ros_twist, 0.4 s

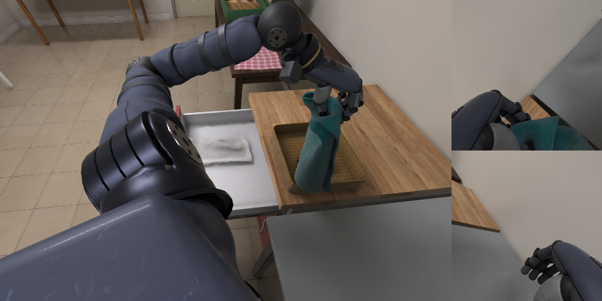R 437 -291 1012, 42 14 -90, 85 28 44, 39, tips 15 20 124, 21 74 125, 4 74 125, -12 75 122, -28 77 109. L 449 255 1136, 19 -15 -97, -75 61 -24, 9, tips 12 -38 122, 21 -61 125, 4 -64 125, -13 -60 122, -28 -60 109. Base. Head 62 52. Camera 85 67 1449, 29 54 -79, 88 -47 0

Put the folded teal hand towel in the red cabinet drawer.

right_twist: {linear: {x: 0.000, y: 0.000, z: 0.000}, angular: {x: 0.00, y: 0.00, z: 0.00}}
right_gripper: {position: 0.039}
right_thumb: {thumb_x: 0.000, thumb_y: 0.000, thumb_z: 0.000}
right_index: {index_x: 0.000, index_y: 0.000, index_z: 0.000}
right_middle: {middle_x: 0.000, middle_y: 0.000, middle_z: 0.000}
right_ring: {ring_x: 0.000, ring_y: 0.000, ring_z: 0.000}
right_little: {little_x: 0.000, little_y: 0.000, little_z: 0.000}
left_twist: {linear: {x: -0.025, y: 0.060, z: -0.012}, angular: {x: 0.00, y: 0.01, z: 0.17}}
left_gripper: {position: 0.000}
left_thumb: {thumb_x: -0.001, thumb_y: -0.005, thumb_z: 0.001}
left_index: {index_x: 0.002, index_y: 0.003, index_z: -0.001}
left_middle: {middle_x: 0.000, middle_y: 0.000, middle_z: 0.000}
left_ring: {ring_x: 0.001, ring_y: 0.004, ring_z: -0.002}
left_little: {little_x: 0.000, little_y: 0.000, little_z: 0.000}
cmd_vel: {linear: {x: 0.000, y: 0.000}, angular: {z: 0.000}}
head: {pan: 0.00, tilt: 0.00}
